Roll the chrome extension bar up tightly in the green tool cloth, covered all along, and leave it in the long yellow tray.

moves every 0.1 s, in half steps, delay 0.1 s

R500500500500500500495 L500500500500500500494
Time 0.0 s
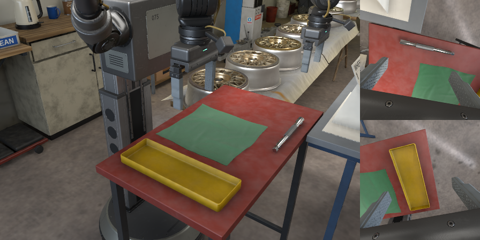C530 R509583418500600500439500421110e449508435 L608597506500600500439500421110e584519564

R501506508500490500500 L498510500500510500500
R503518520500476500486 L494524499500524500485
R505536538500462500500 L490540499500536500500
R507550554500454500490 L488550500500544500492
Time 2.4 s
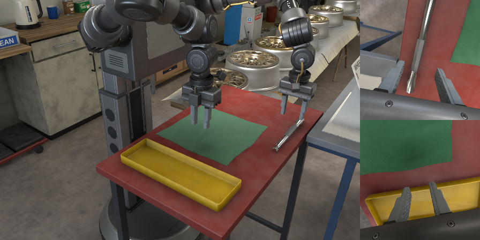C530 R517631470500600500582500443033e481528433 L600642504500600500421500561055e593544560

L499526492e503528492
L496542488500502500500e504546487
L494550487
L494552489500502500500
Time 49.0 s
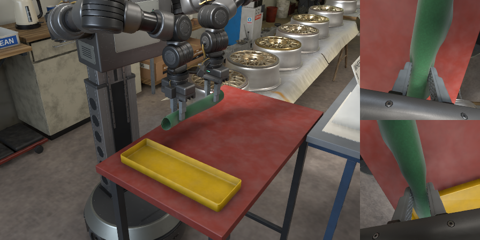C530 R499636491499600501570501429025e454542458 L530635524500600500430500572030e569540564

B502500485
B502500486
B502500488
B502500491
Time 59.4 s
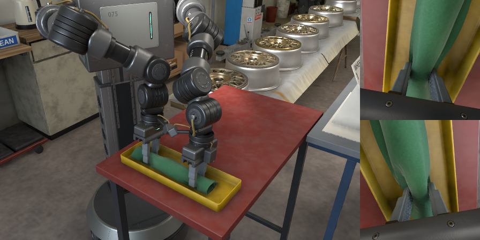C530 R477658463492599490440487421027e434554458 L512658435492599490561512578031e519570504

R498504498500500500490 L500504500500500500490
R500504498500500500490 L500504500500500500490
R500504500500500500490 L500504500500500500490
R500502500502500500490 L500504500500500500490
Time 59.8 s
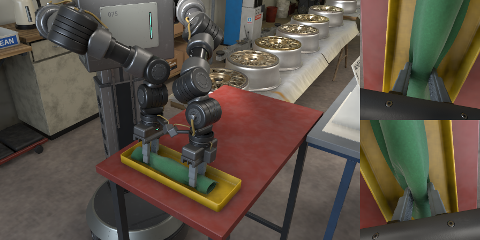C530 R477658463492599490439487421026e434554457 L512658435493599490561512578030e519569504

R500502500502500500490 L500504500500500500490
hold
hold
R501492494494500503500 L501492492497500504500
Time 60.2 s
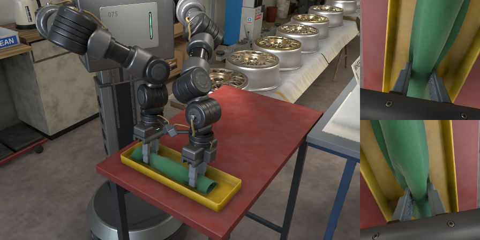C530 R477658463492599491439488421025e434554457 L512658435493599490561512578029e519569504

R504480485491500507500 L504480485491500509500
R505466477485500510500 L505466477485500512500e546484510
R504458473482500515490 L504458473482500515500
R496460470478500517490 L496460470478500517500
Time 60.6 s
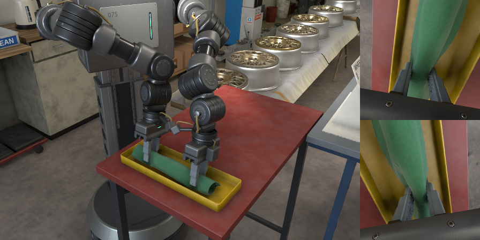C530 R477655460488598484440480423024e437551459 L513655432488598484560520577029e524567505

R486468470476500519490 L486466470474500520500
R478476469474500520500 L477474467473500522500
R476480469474498520500 L475478467473500522500
R480482474478498517500 L478482473478500517500
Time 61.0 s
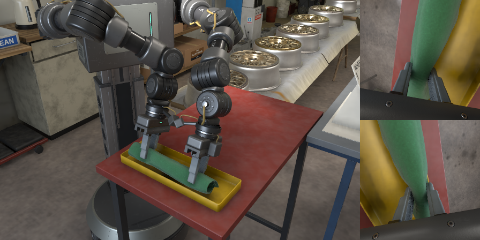C530 R475649454476592469444461427023e444547465 L510649426476592469557539572029e535566507

R485486482483500512500 L485484482483500512500
R491492491 L491488491
hold
Re503494504
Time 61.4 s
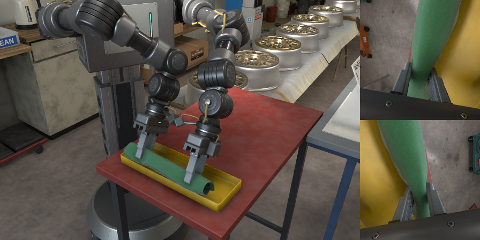C530 R472647450469587460447450432023e449547469 L508647423469587461554550568029e541567509

L498498500
hold
hold
hold
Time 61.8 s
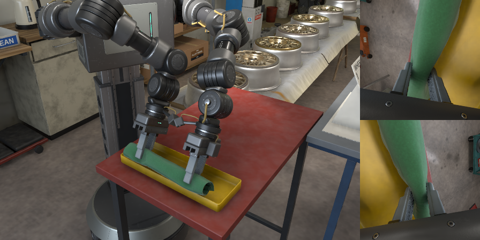C530 R472647450469587461447450432023e450546469 L508647422469587461554550568029e541567509

hold
hold
L498496502
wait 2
L498498502498500502500
hold
R505502505 L503502506
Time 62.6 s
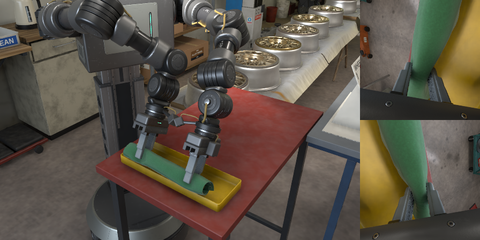C530 R472647450469587461447450432023e450546469 L508647422469587460554550568029e541567509

R510512515 L510510515
R517520524 L515520524
R522526529 L522526529
R526524531502498500500 L524524531502500500500
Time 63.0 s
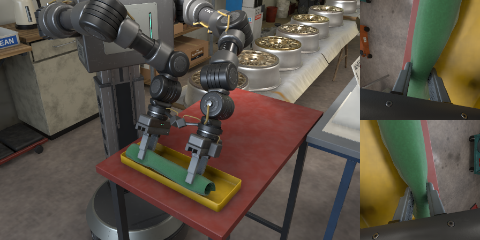C530 R474650453469587461447450431023e452549470 L510650425469586460553550568029e545568511

R527522533504498497500 L525520533504500497500
R525516533505500495500 L523516533505500495500
R523514533509500493500 L521512534509500493500
R522512529517500488500 L520510530515500490500
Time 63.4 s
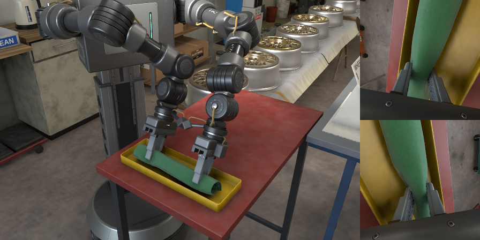C530 R479654459471588463446452430023e456553473 L514654431471588463554547569029e551570513

R520510526522498483500 L520508526520500485500
R515510518525498478500 L513508520526500480500
R508510513525500478500 L508508513527500478500
R503508506524500481500e448500460 L501508506524500481500
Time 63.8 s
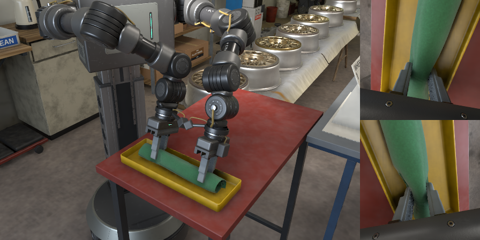C530 R482657464481595475442469425023e451553469 L518657436480595475559532575029e546567511

R500506502518500485500 L498506502518500485500
R500504500513500490500 L498504500511500490500
L500502500
R502502502
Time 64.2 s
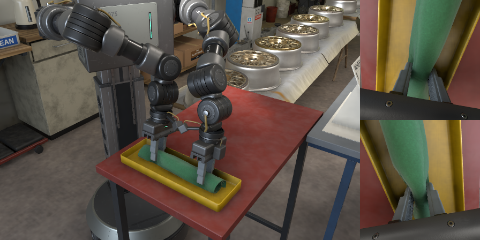C530 R482657464489598486440482422024e442553462 L518657436489598486561518577029e531568506

hold
hold
hold
R500502498500500500513 L498502498500500500510
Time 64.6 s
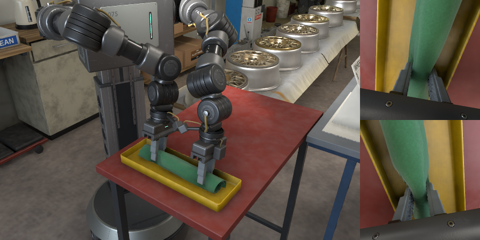C530 R483657464489598486440483422024e442554462 L518657436489598486561518577029e530568506

R498500498500500500524 L498500498500500500518
R497500496 L496498497
R496494497500500500511 L497494496500498500516
R498480498 L498478498
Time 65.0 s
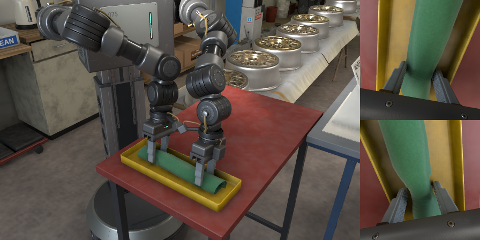C530 R482657464489599486440483422049e441554462 L518657436489598486561517577049e530568506

R498460500500500500504 L500458500500500500504
R500432500 L500428500
R500408502500500500504e485430510 L499406504500500500504
R497390506e478416513 L494388513
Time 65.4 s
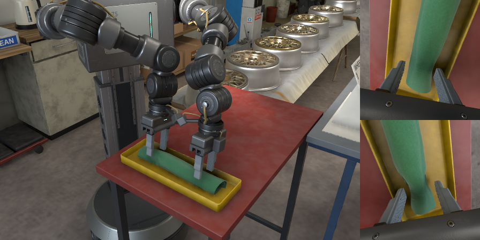C530 R482649463490599487440483422057e440549461 L518648435489598486561517577057e530563506

R494386513502500500500e472416514 L489384526502500500500
R490388519504500497500e467424512 L485388536504500497500
R491398521504500497504e468428514 L481400541506500497503
R490418519 L481422537
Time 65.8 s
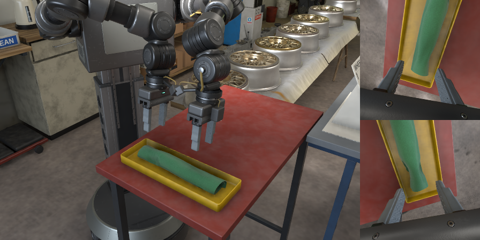C530 R481627466491599488440485422061e435533464 L516627440491599487561516578060e534547509

R494442515502502500500 L486446528
R497470506502502500500 L494470515502500500500
R500488502
L500500500
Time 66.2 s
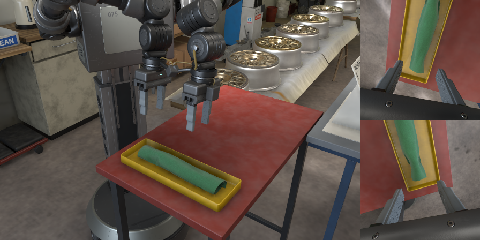C530 R480617468491599489439486422061e430525466 L513617445491599488561514578060e536538513

hold
hold
hold
hold
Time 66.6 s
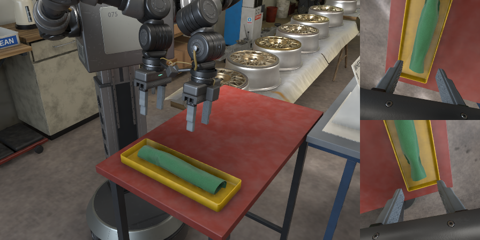C530 R480617468491599489439486422061e430524466 L513617445491599489561514578060e536538513

hold
hold
hold
hold
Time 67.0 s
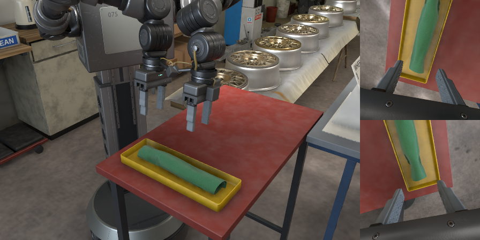C530 R480617468491599489439486422061e430525466 L513617445491599489561514578060e536538513

hold
hold
hold
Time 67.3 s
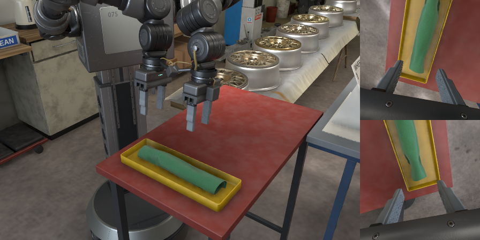C530 R480617468491599489439486422061e430525466 L513617445491599489561514578060e536538513

R500500500
done
